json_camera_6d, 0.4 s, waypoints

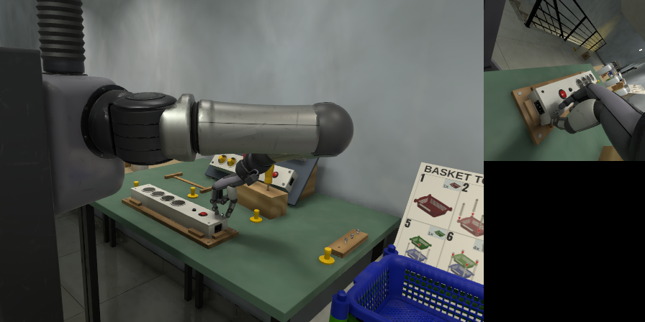R -51 133 920, -9 97 23, -92 -17 34, 9, tips 12 24 105, 13 54 106, 5 37 61, -9 34 54. Base. Camera 433, 5 -96 -26
{"arm": {"position": [-0.051, 0.133, 0.920], "rotation": [-0.368, 0.177, -0.913, -0.925, -0.169, 0.341], "gripper": 0.009, "thumb": [0.012, 0.024, 0.105], "index": [0.013, 0.054, 0.106], "middle": [0.005, 0.037, 0.061], "ring": [-0.009, 0.034, 0.054]}, "base": [0.000, 0.000, 0.000]}

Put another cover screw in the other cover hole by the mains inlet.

{"arm": {"position": [-0.037, 0.116, 0.915], "rotation": [-0.425, 0.173, -0.889, -0.901, -0.177, 0.396], "gripper": 0.009, "thumb": [0.012, 0.024, 0.105], "index": [0.012, 0.056, 0.106], "middle": [0.005, 0.037, 0.062], "ring": [-0.009, 0.034, 0.055]}, "base": [0.000, 0.000, 0.000]}
